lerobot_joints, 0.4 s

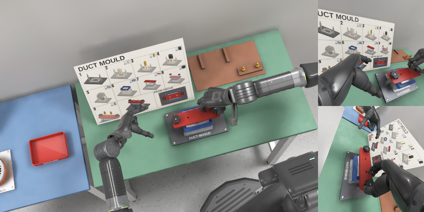R joints 69 42 -79 116 54 -62 35, 432 -67 122, 0 0 -100, 75 66 0, 41, tips 18 17 125, 24 73 125, 6 73 126, -10 41 66, -22 39 59. L joints 46 43 -41 81 100 -57 8, 530 163 142, -26 -69 -67, -94 34 0, 96, tips 15 11 123, 24 -102 125, 6 -105 125, -10 -40 66, -21 -39 59. Torso joints 365. Base. Camera 27 275 1641, 33 -12 -94, -56 -82 -10
{"right_j1.pos": 68.7, "right_j2.pos": 42.0, "right_j3.pos": -79.3, "right_j4.pos": 116.0, "right_j5.pos": 53.6, "right_j6.pos": -61.8, "right_j7.pos": 35.1, "right_grip.pos": 42, "right_thumb_x.pos": 17.8, "right_thumb_y.pos": 17.2, "right_thumb_z.pos": 125.0, "right_index_x.pos": 23.8, "right_index_y.pos": 72.9, "right_index_z.pos": 125.1, "right_middle_x.pos": 6.0, "right_middle_y.pos": 72.9, "right_middle_z.pos": 125.5, "right_ring_x.pos": -9.6, "right_ring_y.pos": 40.7, "right_ring_z.pos": 65.6, "right_little_x.pos": -21.6, "right_little_y.pos": 39.1, "right_little_z.pos": 59.4, "left_j1.pos": 45.7, "left_j2.pos": 43.4, "left_j3.pos": -41.4, "left_j4.pos": 80.6, "left_j5.pos": 100.4, "left_j6.pos": -57.4, "left_j7.pos": 7.7, "left_grip.pos": 100, "left_thumb_x.pos": 15.0, "left_thumb_y.pos": 10.9, "left_thumb_z.pos": 123.4, "left_index_x.pos": 23.8, "left_index_y.pos": -102.4, "left_index_z.pos": 125.4, "left_middle_x.pos": 6.0, "left_middle_y.pos": -105.2, "left_middle_z.pos": 125.1, "left_ring_x.pos": -9.8, "left_ring_y.pos": -40.1, "left_ring_z.pos": 66.0, "left_little_x.pos": -20.9, "left_little_y.pos": -38.9, "left_little_z.pos": 59.5, "t1.pos": 365.5, "forward.pos": 0.0, "left.pos": 0.0, "turn_left.pos": 0.0}

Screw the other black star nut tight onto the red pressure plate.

{"right_j1.pos": 69.0, "right_j2.pos": 46.8, "right_j3.pos": -80.5, "right_j4.pos": 119.9, "right_j5.pos": 55.0, "right_j6.pos": -59.4, "right_j7.pos": 33.0, "right_grip.pos": 30, "right_thumb_x.pos": 17.1, "right_thumb_y.pos": 26.3, "right_thumb_z.pos": 123.5, "right_index_x.pos": 23.8, "right_index_y.pos": 72.6, "right_index_z.pos": 125.2, "right_middle_x.pos": 6.0, "right_middle_y.pos": 72.9, "right_middle_z.pos": 125.6, "right_ring_x.pos": -9.6, "right_ring_y.pos": 40.7, "right_ring_z.pos": 65.7, "right_little_x.pos": -21.4, "right_little_y.pos": 39.4, "right_little_z.pos": 59.2, "left_j1.pos": 45.7, "left_j2.pos": 43.4, "left_j3.pos": -41.4, "left_j4.pos": 80.7, "left_j5.pos": 100.4, "left_j6.pos": -57.4, "left_j7.pos": 7.8, "left_grip.pos": 99, "left_thumb_x.pos": 15.0, "left_thumb_y.pos": 10.5, "left_thumb_z.pos": 124.1, "left_index_x.pos": 23.2, "left_index_y.pos": -103.8, "left_index_z.pos": 124.6, "left_middle_x.pos": 6.0, "left_middle_y.pos": -105.3, "left_middle_z.pos": 125.1, "left_ring_x.pos": -9.8, "left_ring_y.pos": -40.1, "left_ring_z.pos": 65.6, "left_little_x.pos": -20.6, "left_little_y.pos": -38.9, "left_little_z.pos": 59.5, "t1.pos": 365.3, "forward.pos": 0.1, "left.pos": 0.3, "turn_left.pos": 0.0}
